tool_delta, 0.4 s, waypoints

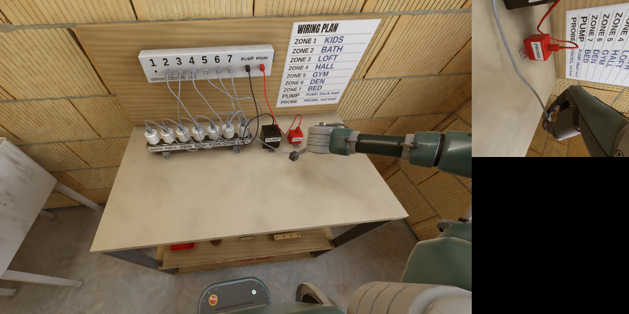R 368 503 435, 75 66 -3, 0 4 100, 3, tips 15 34 124, 16 58 126, 6 44 69, -10 40 61, -21 40 55. Base. Head -9 52. Camera 581, 0 79 61, 100 0 0

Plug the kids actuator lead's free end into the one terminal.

R528410465491497472497t501513495i502487495m500500495r500501497l500500498 B500500500 E500500
